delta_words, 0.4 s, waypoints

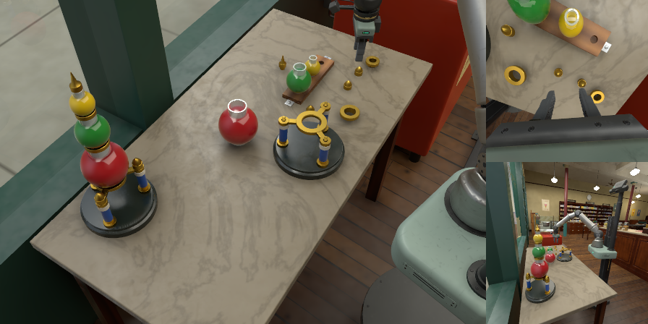R 312 964 1213, 0 100 -1, 6 1 100, 44. Base. Camera 1085, -2 77 64, 100 3 0

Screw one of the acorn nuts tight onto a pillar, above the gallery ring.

R right 23 down 55 away 40 tipaway 0 B500500500
